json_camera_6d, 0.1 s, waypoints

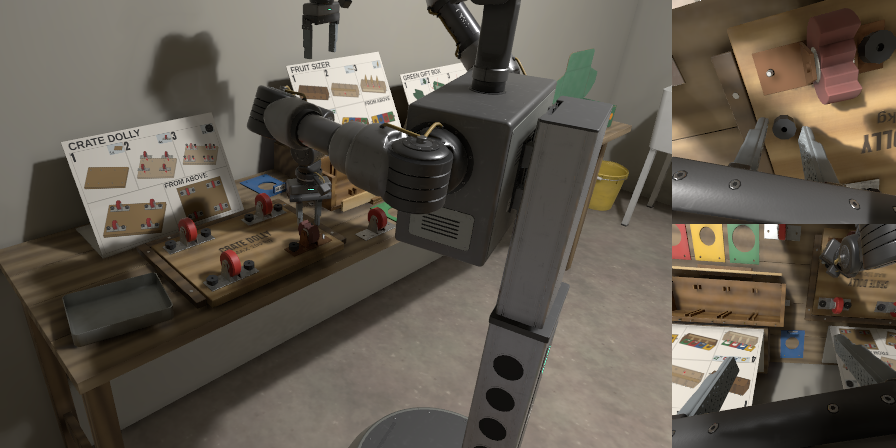R -41 -467 1446, -4 88 48, -52 40 -76, 110. L -75 -8 1461, -3 88 48, -96 10 -25, 36. Base. Camera 751, 4 -87 -48
{"right": {"position": [-0.041, -0.467, 1.446], "rotation": [0.855, 0.278, -0.438, -0.517, 0.396, -0.759], "gripper": 0.110}, "left": {"position": [-0.075, -0.008, 1.461], "rotation": [0.273, 0.471, -0.839, -0.962, 0.103, -0.255], "gripper": 0.036}, "base": [0.000, 0.000, 0.000]}

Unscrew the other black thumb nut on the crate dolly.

{"right": {"position": [-0.041, -0.467, 1.446], "rotation": [0.855, 0.278, -0.438, -0.517, 0.396, -0.759], "gripper": 0.110}, "left": {"position": [-0.074, -0.037, 1.444], "rotation": [-0.491, 0.403, -0.773, -0.871, -0.264, 0.415], "gripper": 0.036}, "base": [0.000, 0.000, 0.000]}
